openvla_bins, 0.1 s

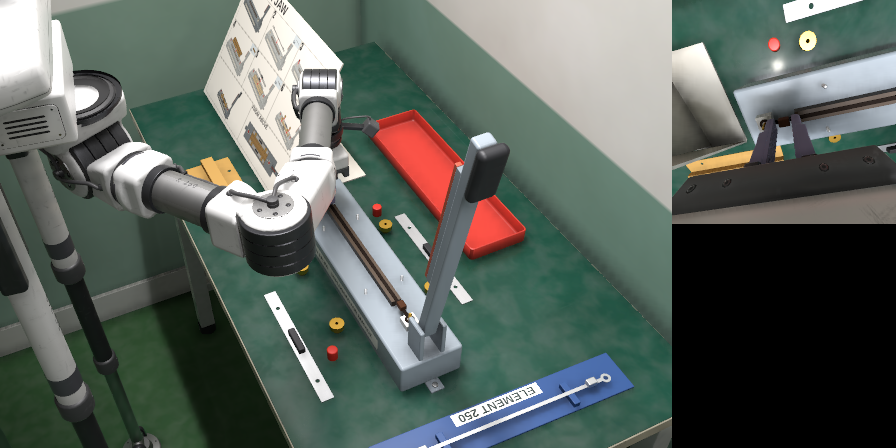R -19 -56 1470, 3 72 69, 42 62 -66, 21. Base. Camera 1055, -3 -73 -69

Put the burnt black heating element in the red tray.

128 128 128 128 128 128 19 128 128 128
